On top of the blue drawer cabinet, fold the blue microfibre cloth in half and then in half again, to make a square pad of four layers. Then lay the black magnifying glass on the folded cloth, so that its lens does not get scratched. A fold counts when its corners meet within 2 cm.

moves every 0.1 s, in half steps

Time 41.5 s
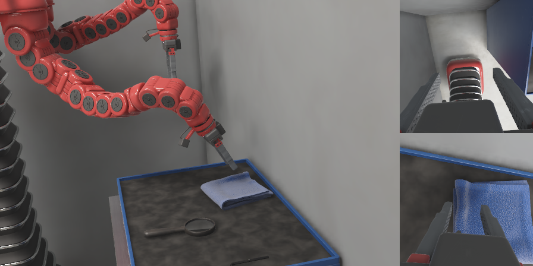C517 R513637609546587515531500405043e435584618 L467586712500600500521500402080e427524739

R449466424501512499506
R438462407501516499500
R432464402501516499504
R426470396500518500500
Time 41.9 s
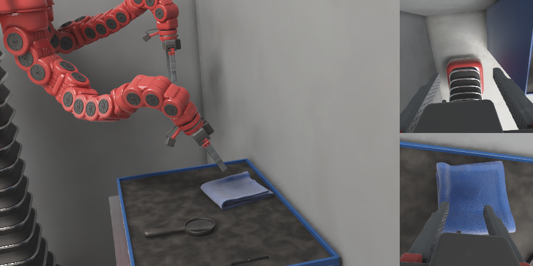C517 R504631595548587511523500403053e427583608 L467586711500600500521500402080e427524739

R426478393500518500503
R426482393501520499500
R426488390500520497500
R425498392500520497500
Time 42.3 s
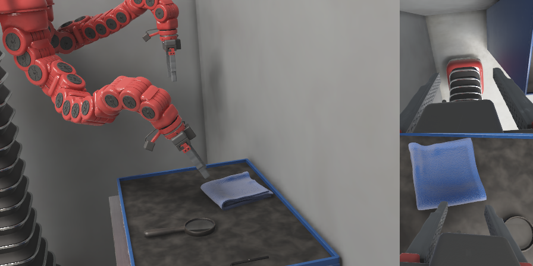C517 R492628576550587506512501401056e417582598 L467586712500600500521500402080e427524739

R425506392500520497500
R426518393500520497500
R428528394500520497500
R431540400500518497500
